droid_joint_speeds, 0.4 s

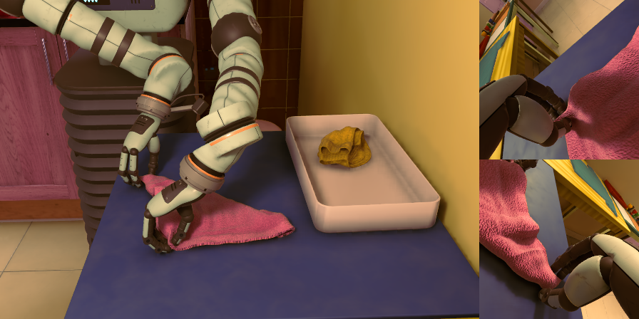R joints 100 -2 -105 73 100 -103 171, 449 96 813, 2 -1 -100, 81 -59 2, 24, tips 13 20 104, 18 57 106, 4 57 106. L joints 69 21 -21 27 97 -87 -51, 642 168 810, -1 4 -100, -24 97 4, 1, tips 14 -36 101, 18 -49 103, 3 -49 102. Torso joints 236. Base. Camera 1234 259 1271, -88 2 -48, 2 100 -1

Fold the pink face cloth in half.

[-0.01, 0.00, 0.00, -0.01, 0.00, 0.00, -0.01, 0.88, 0.001, 0.007, 0.001, 0.000, -0.018, 0.000, 0.000, -0.018, 0.000, 0.01, 0.00, 0.00, -0.03, 0.00, 0.00, -0.01, 1.00, 0.003, -0.017, -0.014, -0.002, 0.017, -0.009, 0.002, 0.013, -0.003, 0.000, 0.000, 0.000, 0.000]
